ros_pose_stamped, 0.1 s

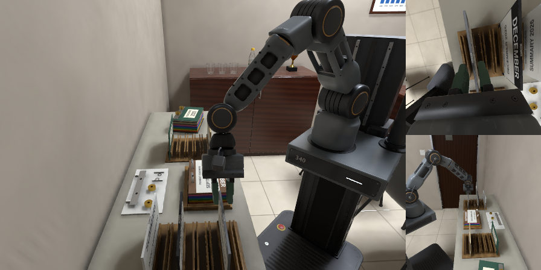R 580 -65 175, 32 34 -88, 75 -66 2, 22. Base. Camera 908 212 569, -61 -64 -46, -72 70 -1
pose: {position: {x: 0.5798, y: -0.0647, z: 0.1748}, orientation: {x: -0.885, y: -0.399, z: -0.223, w: 0.092}}
gripper: {position: 0.0219}
base: {forward: 0.0000, left: 0.0000, turn_left: 0.000}

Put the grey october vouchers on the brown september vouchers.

pose: {position: {x: 0.5810, y: -0.0613, z: 0.1733}, orientation: {x: -0.886, y: -0.395, z: -0.222, w: 0.097}}
